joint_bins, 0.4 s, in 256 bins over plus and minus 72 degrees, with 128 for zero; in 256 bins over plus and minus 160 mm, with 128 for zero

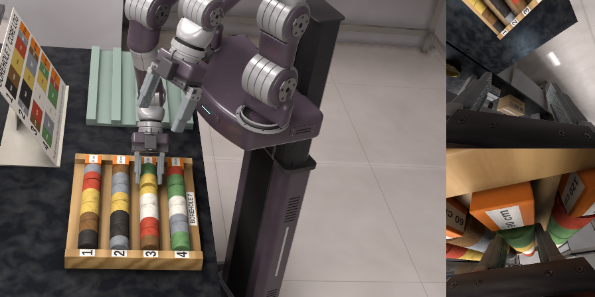R joints -29 32 68 97 -31 -54 -13, 277 40 899, 23 61 -76, -94 35 0, 47. L joints 19 -2 -12 129 0 42 0, 379 299 1294, 37 13 -92, -32 95 0, 94. Torso joints 840. Base. Camera 884 1377 2080, -42 -69 -58, -89 44 13

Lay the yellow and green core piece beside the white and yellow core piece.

128 130 128 126 128 128 128 88 128 128 128 128 128 128 128 255 128 128 128 128
